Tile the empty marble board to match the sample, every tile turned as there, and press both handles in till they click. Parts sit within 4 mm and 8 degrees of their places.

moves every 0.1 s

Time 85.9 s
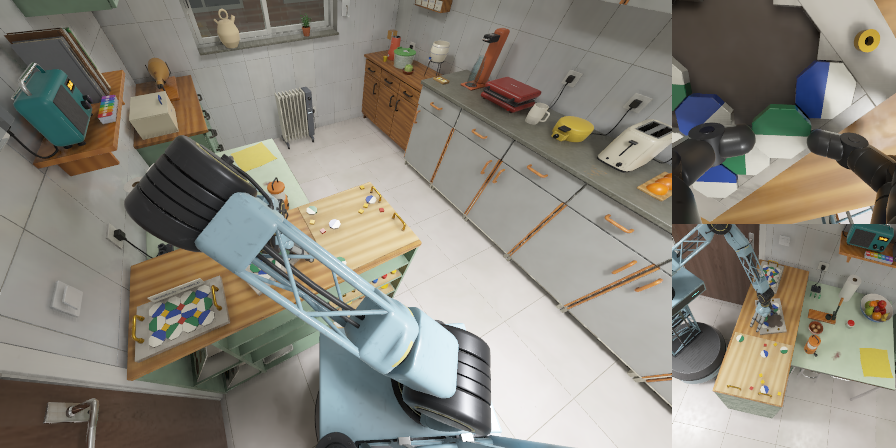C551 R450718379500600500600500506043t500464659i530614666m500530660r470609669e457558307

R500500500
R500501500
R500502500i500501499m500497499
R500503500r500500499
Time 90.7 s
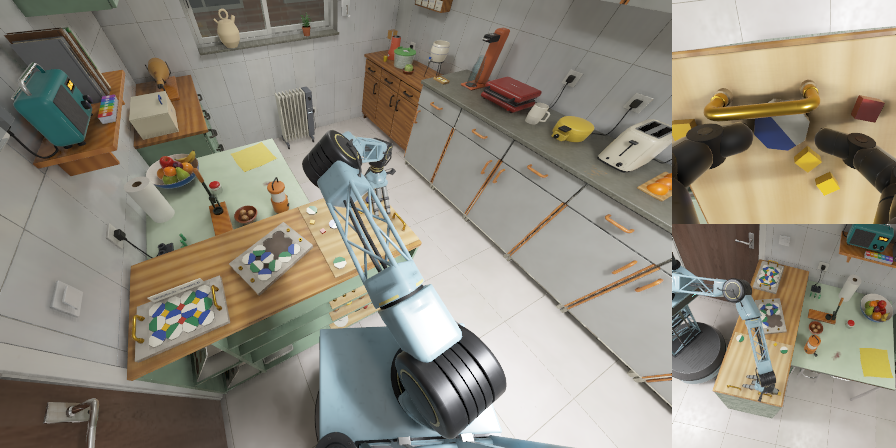C551 R547720464500600499531499405053t500461661i530624658m500537663r470625657e500596374

hold
hold
hold
R500503500
R500506501500501500500
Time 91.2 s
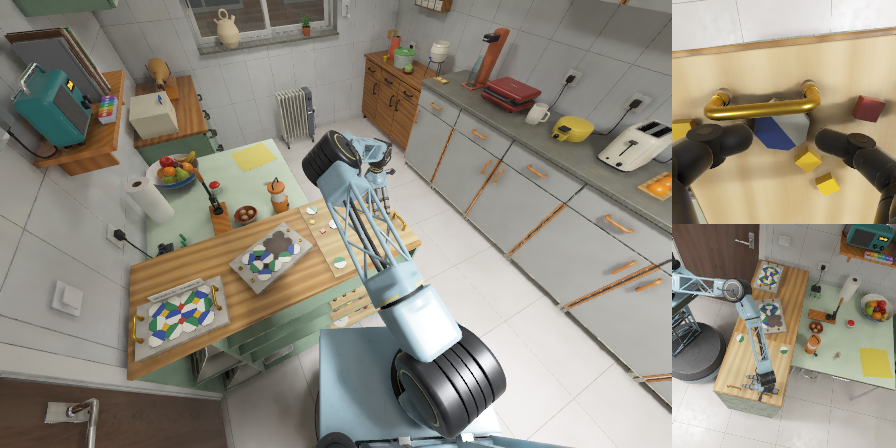C551 R547720464500600500531500405053t500461661i530624658m500537663r470625657e500596374

R501508501
R501507500
R500504499
hold
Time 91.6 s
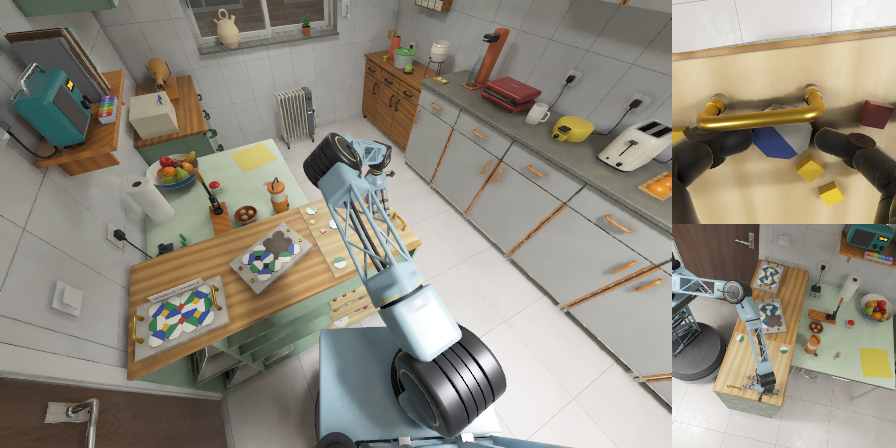C551 R547723464500600499530500405053t500461661i530624658m500537663r470625657e500598375

R500500500
Rt500502498m500498498
Rt500505497m500495497
R500500500m500495497
Rm500495498
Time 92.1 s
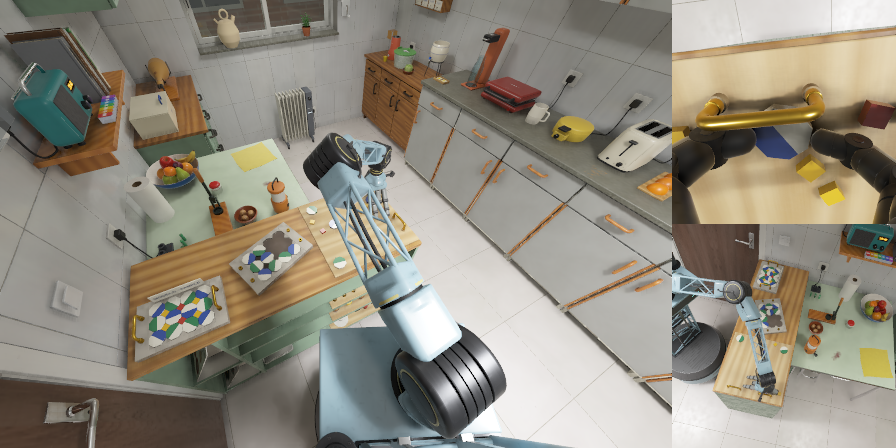C551 R547723464500600500530500405046t500464659i530624658m500533661r470625657e500598375

Rt500502499
Rm500495500
Rt500498502m500498499r500499501
Rt500499502i500498502m500496499r500494505
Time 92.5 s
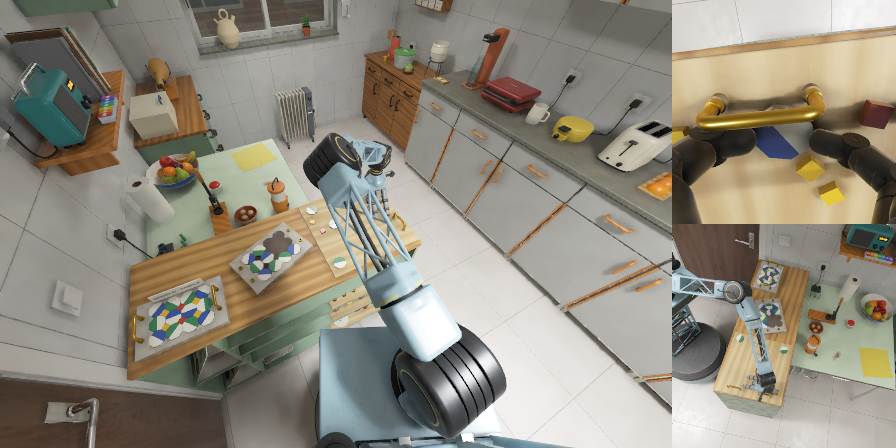C551 R547723464500600500530500405043t500464659i530624658m500531660r470624657e500598375

Rt500500501i500495504r500493506
Rt500502499i500494505m500497499r500493506
Rt500502498i500495504r500492506
Ri500495504r500493505
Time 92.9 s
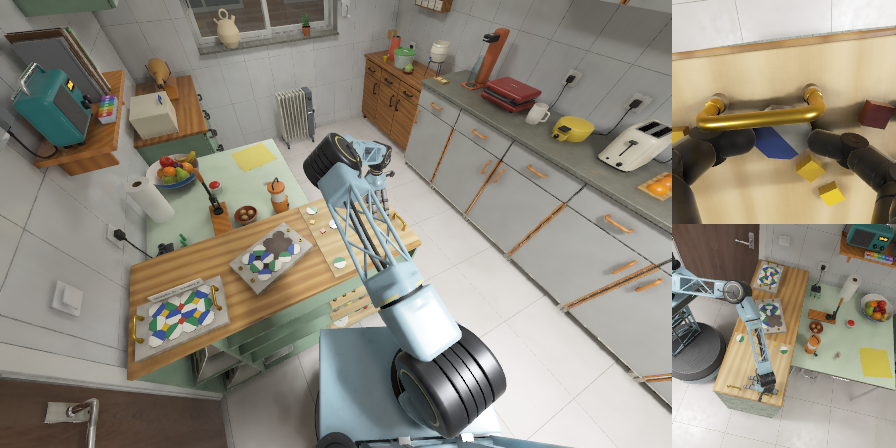C551 R547723464500600500530500405043t500464659i530618663m500530660r470615664e500598375

Ri500495504m500497499
Rr500495503
R500496500i500497502m500496499r500495503
R499491499r500495503
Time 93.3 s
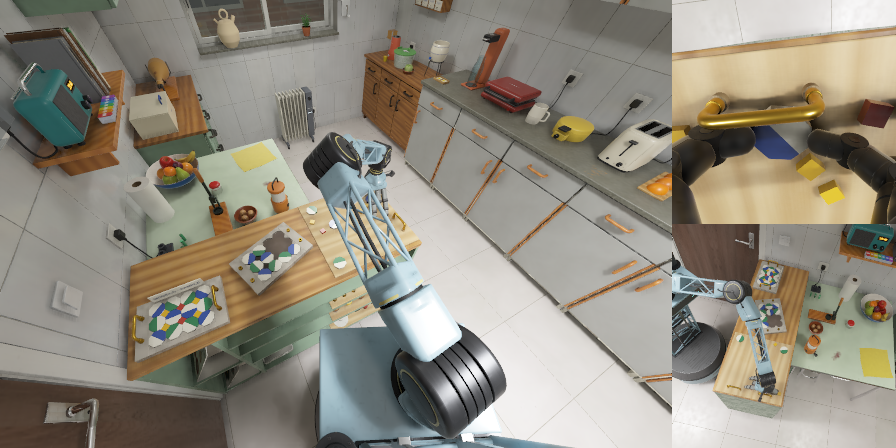C551 R547722464500600500530500405043t500464658i530613667m500530660r470609668e500598375

R494485496501496500500
R486482492500492500500i500497502r500497502
R474483486500485500500e482481485
R463488481500479500500e476480480
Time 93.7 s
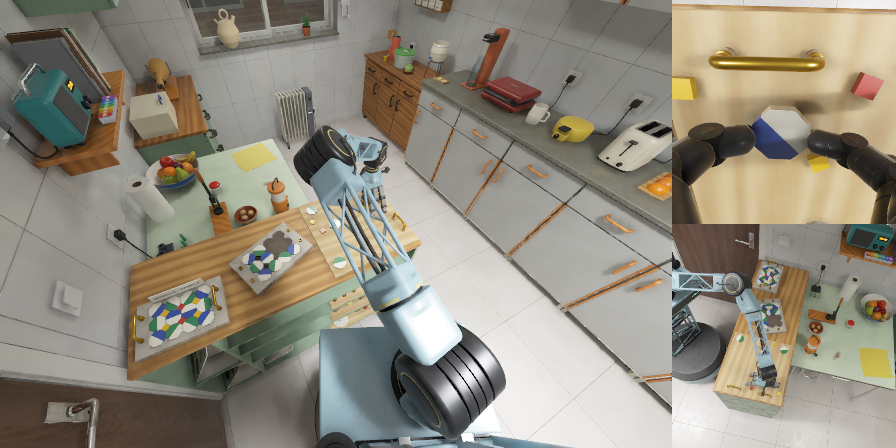C551 R539716460500600500546501411043t500463658i530610668m500530660r470606670e496591370

R452493476500474500500i500497502e473478476
R445497471499470500500e473478474
R443499470499468499500e473479472
R443500471500468499500e475481472
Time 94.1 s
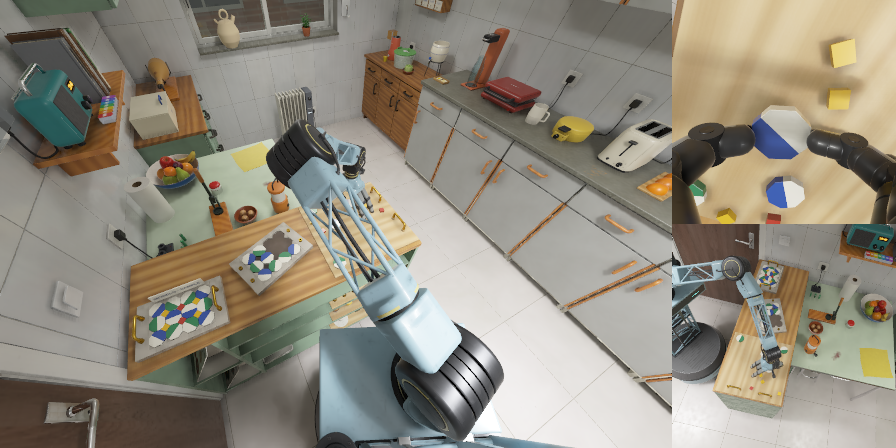C551 R515715448500600500581500441043t500463658i530608670m500530660r470606671e484581359

R443500470500468500500e478482473
R443499470499468500500e480483474
R443499470499469500500e481485474
R443500470500469500500e482487474
